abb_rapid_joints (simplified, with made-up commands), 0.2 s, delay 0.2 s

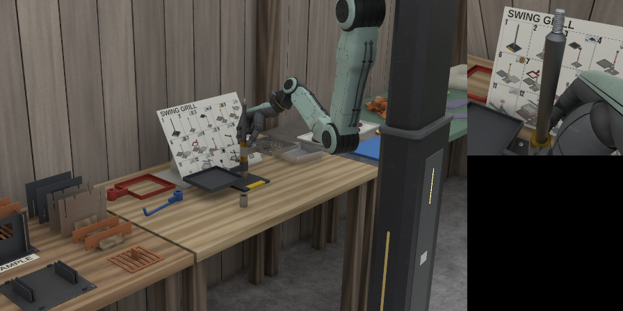R joints 31 4 106 37 -84 -10, 558 -92 163, 5 47 -88, 99 -10 0, 11, tips 20 35 149, 21 77 150, 8 54 76, -14 52 67. Torso joints 710. Base. Camera -789 1688 887, 58 -74 -33, -79 -62 0
MoveAbsJ [30.8,4.2,106.4,37.0,-83.5,-10.5], v10, fine, tool0;
g_MoveTo 11.0;
Set_thumb [19.9,35.3,148.8];
Set_index [20.7,77.1,150.1];
Set_middle [8.4,53.7,76.0];
Set_ring [-13.9,52.2,66.8];
Set_torso [710.0];
Set_base [0.0,0.0,0.0];

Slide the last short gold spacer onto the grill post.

MoveAbsJ [32.3,5.0,106.3,37.5,-84.9,-11.2], v60, fine, tool0;
g_MoveTo 14.6;
Set_thumb [19.9,31.6,148.7];
Set_index [20.2,80.9,150.1];
Set_middle [8.4,53.5,76.0];
Set_ring [-13.9,52.3,66.8];
